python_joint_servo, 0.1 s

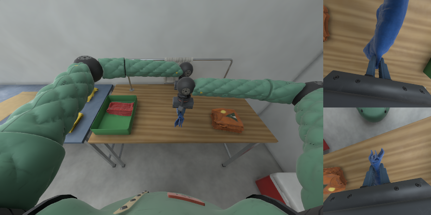R joints 80 46 -91 128 -101 89 -93, 581 -122 212, 0 -1 -100, 9 100 -1, 14. L joints 88 14 -97 92 -93 82 -107, 748 -145 210, 0 0 -100, 10 100 0, 10. Torso joints 770. Base. Head 0 46. Camera 146 -4 729, 69 0 -73, 0 -100 0
right.servo_j([1.399, 0.805, -1.584, 2.238, -1.762, 1.545, -1.618])
right.gripper.move(0.014)
left.servo_j([1.531, 0.243, -1.694, 1.614, -1.627, 1.435, -1.860])
left.gripper.move(0.010)
torso.move(0.770)
base.move(0.000, 0.000, 0.000)
head.move(0.000, 0.803)

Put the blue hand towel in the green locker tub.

right.servo_j([1.416, 0.774, -1.577, 2.228, -1.739, 1.555, -1.712])
right.gripper.move(0.010)
left.servo_j([1.543, 0.300, -1.686, 1.657, -1.619, 1.446, -1.753])
left.gripper.move(0.007)
